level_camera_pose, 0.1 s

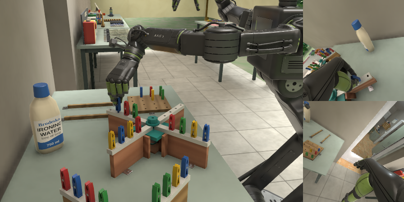R 176 81 1443, 0 100 0, -100 0 1, 96, tips 15 -12 123, 21 106 124, 4 106 125, -13 107 122, -28 104 102. L -113 335 830, -2 100 -1, 54 2 84, 0, tips 15 -36 124, 16 -56 126, 7 -45 63, -10 -42 56, -22 -42 51. Base. Camera 464, 0 38 93, 100 0 0
R544520611500600500400500501096t500500500i500500500m500500500r500500500l500500500 L472584458498600499554502584000t500500500i500500500m500500500r500500500l500500500 B500500500

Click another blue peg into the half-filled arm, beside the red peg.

L472585457498600499554502584000t502482494i503517493
